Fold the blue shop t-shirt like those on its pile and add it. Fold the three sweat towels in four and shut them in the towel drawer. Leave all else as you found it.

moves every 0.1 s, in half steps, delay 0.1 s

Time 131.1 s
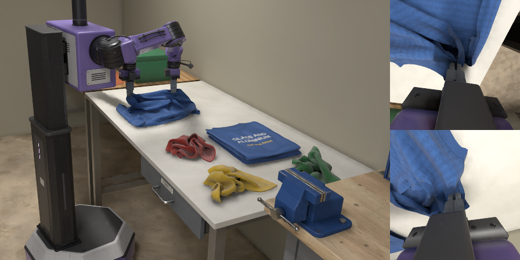C521 R480662801502600502482499598004e479574723 L427662780502600502412503453004e370620840

R540440466504526494500 L531440515504504494500e522468505
R542442464504526494500 L533440516504504494500
R542444462504526494500e514460451 L535442518504502492500
R540444460504526494500 L535442518504502492500
R538444460506528494500 L537442520506504492500
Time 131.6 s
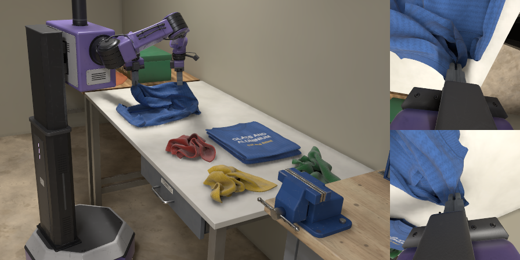C521 R489650794507600504501496600004e482565713 L433649783507600504411509455004e374613841

R538444460508530494500 L537440518506506492500
R536444460510530494500 L541440520508506490500e522468499
R538444458510530492500 L543438520507506488500e522468497
R538444456512532491500 L545438520507506488500e520474497
R538446456512532491500 L545438520508506490500e522472495
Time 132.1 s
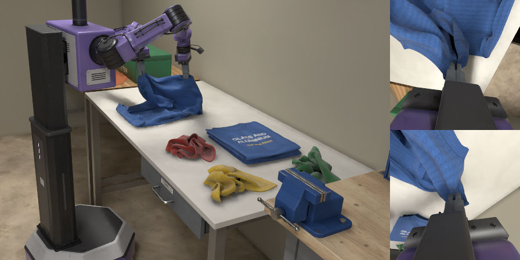C521 R497638785514599509522488597004e483555702 L442637787515599508410517460004e378605841

R536446454512532491500 L547438522508506490500
R536446454510530492500 L549440522508506490500
R536448454510532494500 L551440524507506488500
R534448454512532493500 L551444524507506488500
R532450454512532491500e487476445 L553446525507506488500e521486489
